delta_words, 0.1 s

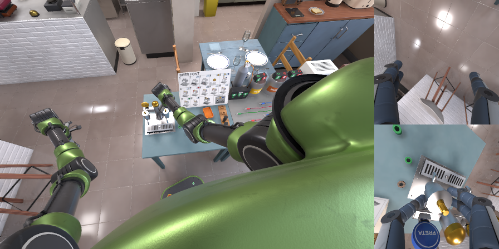R -149 853 535, -23 96 -15, -78 -28 -56, 40, tips 0 -28 145, 12 28 146, -12 29 147. L -687 772 322, -35 88 33, 36 45 -82, 126, tips 0 75 145, 12 -74 147, -12 -74 147. Base. Head -27 63. Camera 1816, 0 89 45, 100 0 0

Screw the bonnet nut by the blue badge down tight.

R near 2 tipnear 1 cw 33 close 15t500516496i500488497m500486497 L right 0 B500500500 E499500
